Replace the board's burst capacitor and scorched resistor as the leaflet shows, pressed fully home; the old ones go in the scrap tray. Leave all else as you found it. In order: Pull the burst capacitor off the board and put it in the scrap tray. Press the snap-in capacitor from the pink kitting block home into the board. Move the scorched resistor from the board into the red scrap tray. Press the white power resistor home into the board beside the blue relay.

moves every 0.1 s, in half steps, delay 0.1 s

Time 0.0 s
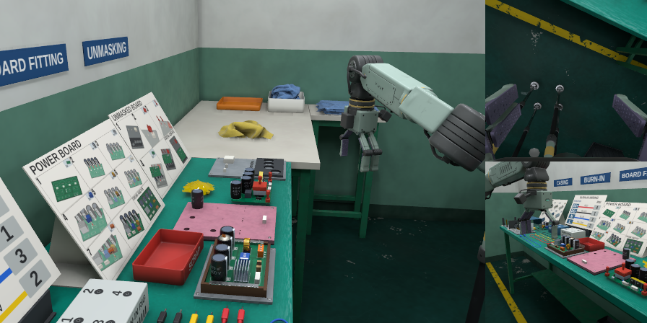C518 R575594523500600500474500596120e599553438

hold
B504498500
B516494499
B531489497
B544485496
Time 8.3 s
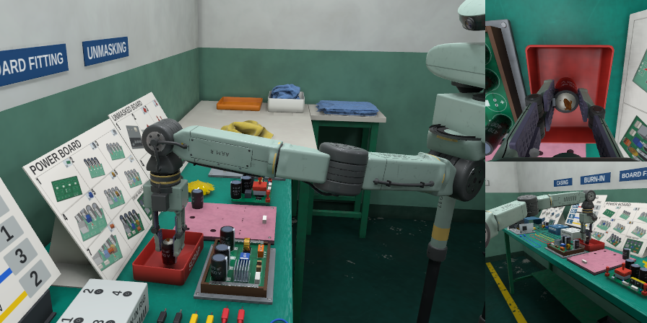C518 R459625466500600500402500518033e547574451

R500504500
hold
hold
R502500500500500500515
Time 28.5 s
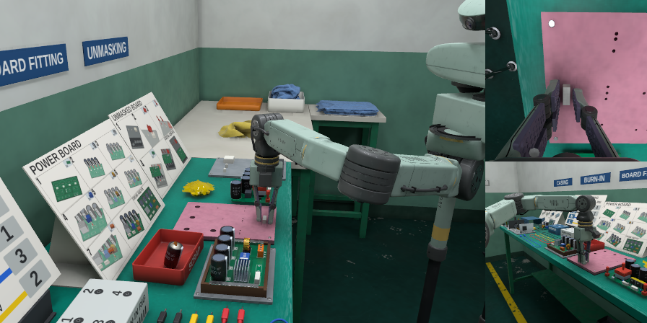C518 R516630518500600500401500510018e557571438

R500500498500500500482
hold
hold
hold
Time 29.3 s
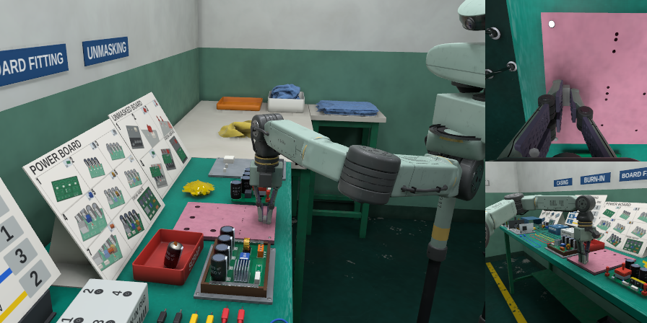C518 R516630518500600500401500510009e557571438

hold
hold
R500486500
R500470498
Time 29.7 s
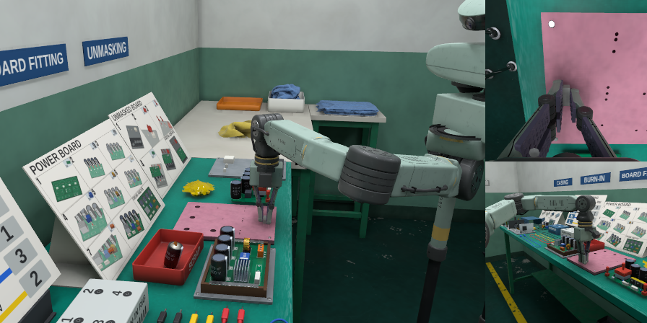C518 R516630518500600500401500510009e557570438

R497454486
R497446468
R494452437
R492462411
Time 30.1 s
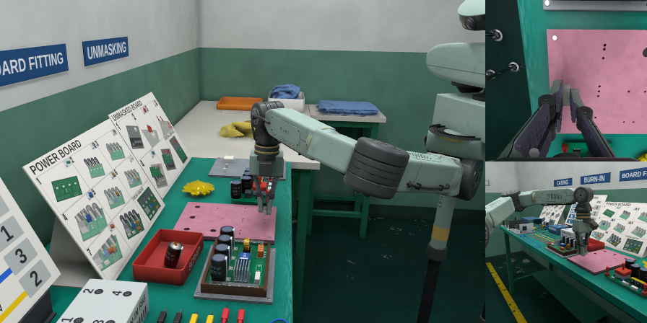C518 R515619511500600500401500510009e562566434

R489476395
R490484393
R490486389
R490486391
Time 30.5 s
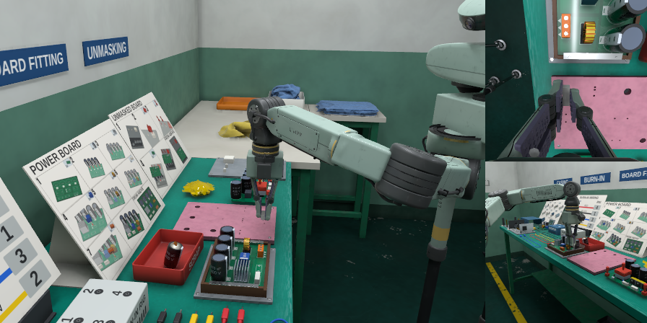C518 R513615491500600501401500510009e571567425

R490486393
R489490395
R491498401
R492510411
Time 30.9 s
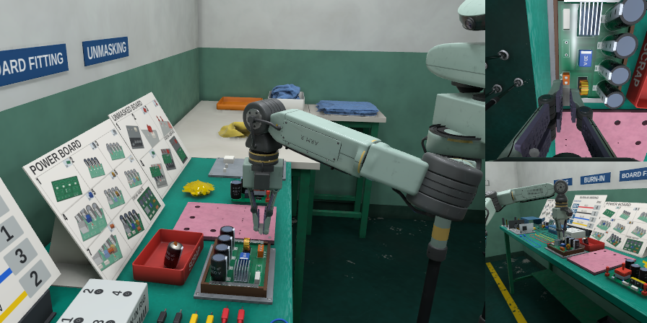C518 R510613468500600501401500510009e582568418

R494530437
R495546463
R497546484
R500536496
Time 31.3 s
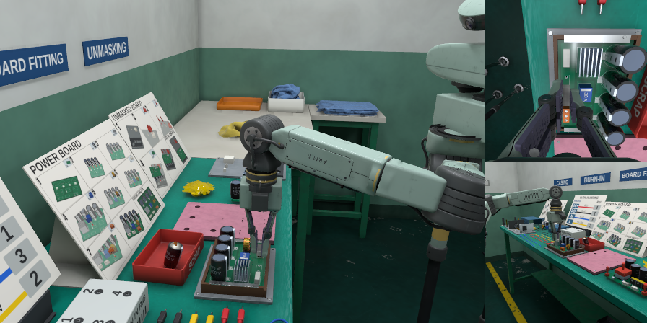C518 R509621456500600500401500510009e588574413

R500522500
R500508502
hold
hold
R500508500
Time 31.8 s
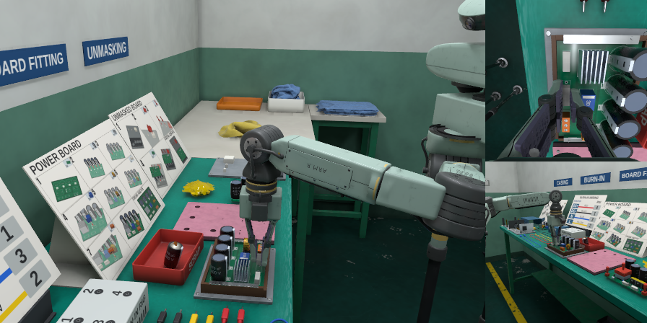C518 R509624456500600500401500510009e588575413

R500518500
R500520500
R500516500500502500500
hold
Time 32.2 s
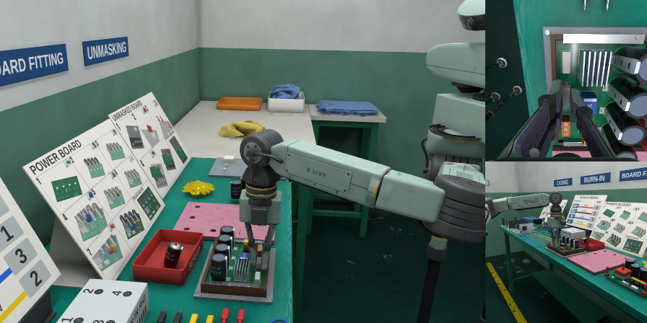C518 R509627456500600500401500510009e588577413

hold
hold
R500506500
R500512500
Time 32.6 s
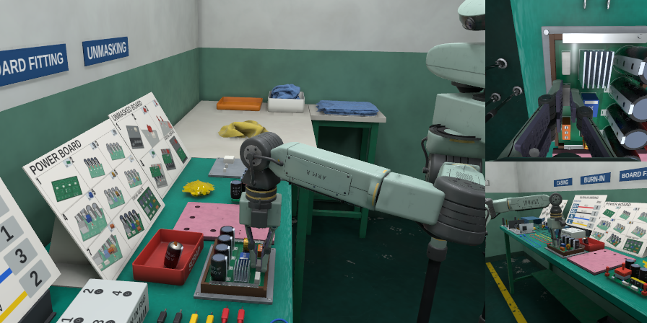C518 R509627456500600500401500511009e588577413

R500514500
hold
R500508500
R500502500
R500500500
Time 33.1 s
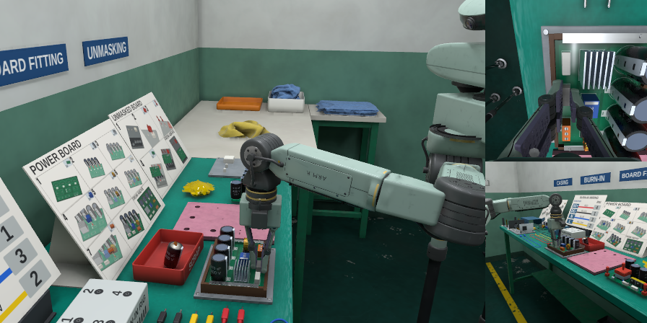C518 R509628456500600500401500511009e588577413

hold
hold
R500500500500500500510
R500500500500500500506
hold
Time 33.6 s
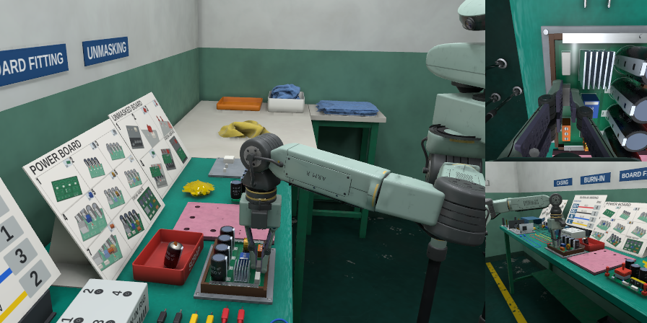C518 R509628456500600500401500511011e588577413

hold
hold
hold
R500486500
R500468500500500500540
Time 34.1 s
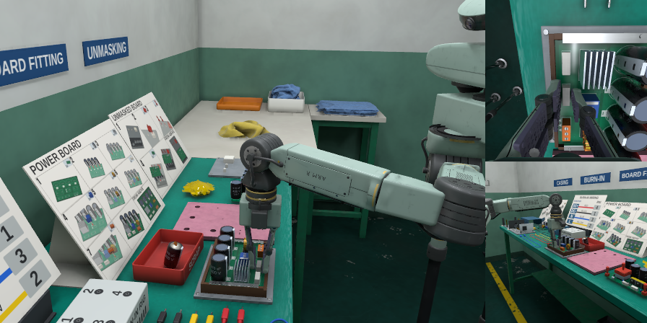C518 R509628456500600500401500511015e588576413

R500440500500500500540
R500418500500500500540
R500404500500500500540e502428518
R500404500e504426520
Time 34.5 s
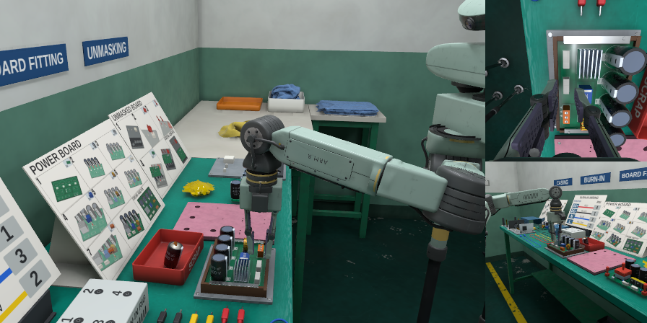C518 R509614456500600500401500511032e588567415

R500420500
R498442500
R498472500
R500490502
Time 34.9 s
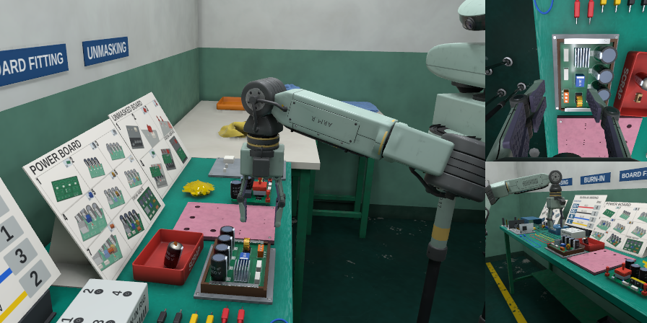C518 R509598456500600500401500511060e588559418

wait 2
R500500498
hold
R500500498
R500500498
hold
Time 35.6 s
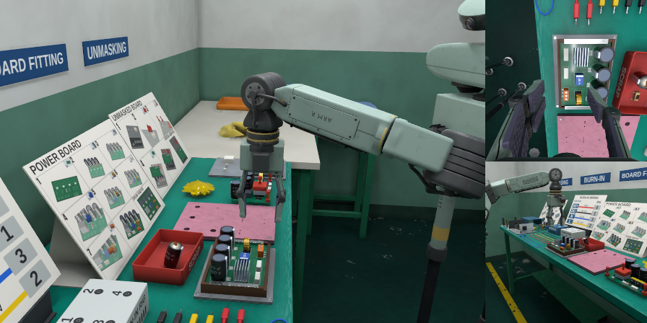C518 R509598456500600500401500511060e588559418

hold
hold
hold
hold
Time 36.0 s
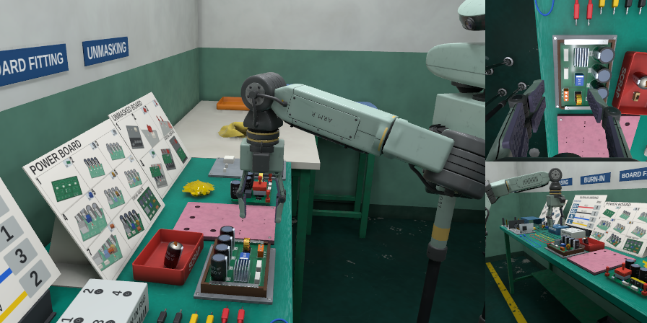C518 R509598456500600500401500511060e588559418

hold
hold
hold
hold
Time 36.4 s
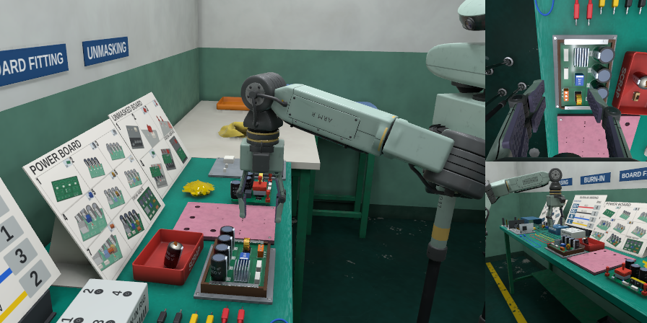C518 R509598456500600500401500511060e588559418

done
